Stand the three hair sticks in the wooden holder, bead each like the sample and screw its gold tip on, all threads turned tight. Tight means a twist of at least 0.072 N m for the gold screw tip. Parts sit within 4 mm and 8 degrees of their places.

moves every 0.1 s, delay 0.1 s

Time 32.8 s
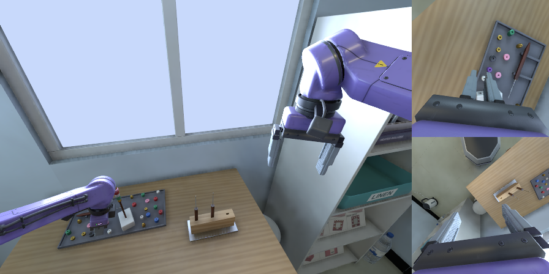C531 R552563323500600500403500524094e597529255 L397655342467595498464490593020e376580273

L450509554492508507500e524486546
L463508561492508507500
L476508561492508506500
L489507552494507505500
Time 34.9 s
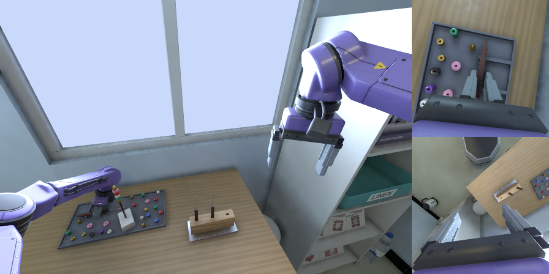C531 R552564323500600500403500524094e597529255 L381669369457590490477500597020e397580301

hold
L500500500501500500480
hold
hold
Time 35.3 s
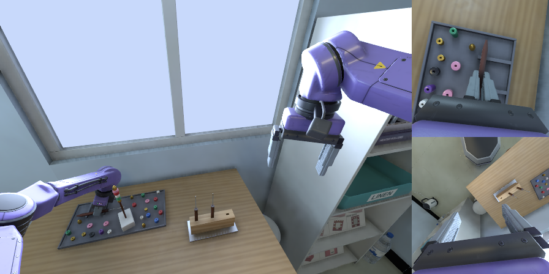C531 R552564323500600500403500524094e597529255 L381669369457590490477499597011e396580300

L500500499500500500500
L500498499
L500493500
L501484500e493497495
L506468500501499499500
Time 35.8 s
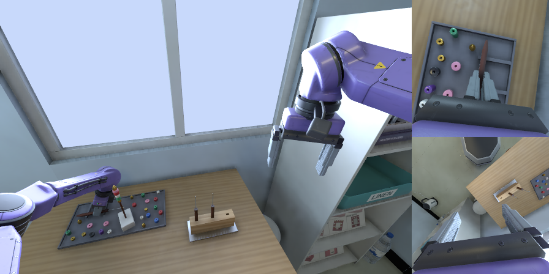C531 R552564323500600500403500524094e597529255 L381668368457590490477499597011e396579300

L512454501502498499500
L522442502503497498500
L531437504504496497500
L537435507506495496500
